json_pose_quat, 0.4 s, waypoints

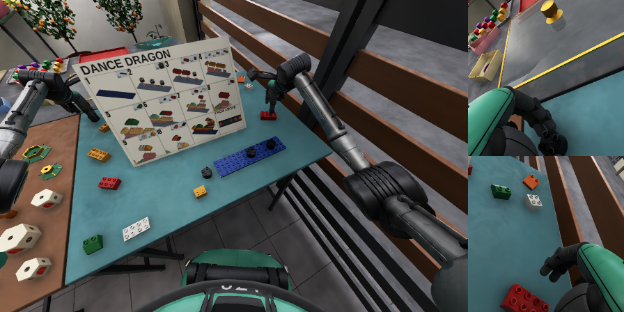R 678 -108 835, 1 0 -100, 100 0 1, 59, tips 15 10 124, 24 84 125, 7 84 125, -10 40 66, -22 40 59. L 636 616 803, 1 -1 -100, -70 -71 0, 28, tips 15 -24 125, 23 -67 126, 6 -67 125, -10 -40 66, -21 -39 60. Base. Head 3 44. Camera 162 4 1226, 57 4 -82, 5 -100 -1
{"right": {"position": [0.678, -0.108, 0.835], "rotation": [0.002, 0.707, 0.707, 0.002], "gripper": 0.059, "thumb": [0.015, 0.010, 0.124], "index": [0.024, 0.084, 0.125], "middle": [0.007, 0.084, 0.125], "ring": [-0.010, 0.040, 0.066], "little": [-0.022, 0.040, 0.059]}, "left": {"position": [0.636, 0.616, 0.803], "rotation": [0.003, 0.926, -0.378, 0.005], "gripper": 0.028, "thumb": [0.015, -0.024, 0.125], "index": [0.023, -0.067, 0.126], "middle": [0.006, -0.067, 0.125], "ring": [-0.010, -0.040, 0.066], "little": [-0.021, -0.039, 0.060]}, "base": [0.000, 0.000, 0.000], "head": [0.052, 0.768]}

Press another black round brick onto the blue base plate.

{"right": {"rotation": [0.001, 0.705, 0.709, 0.005], "gripper": 0.060, "thumb": [0.016, 0.011, 0.124], "ring": [-0.010, 0.040, 0.065], "little": [-0.021, 0.040, 0.058]}, "left": {"position": [0.636, 0.616, 0.828], "gripper": 0.011, "thumb": [0.016, -0.040, 0.121], "index": [0.023, -0.059, 0.123], "middle": [0.006, -0.060, 0.123], "ring": [-0.010, -0.040, 0.064], "little": [-0.021, -0.039, 0.057]}}
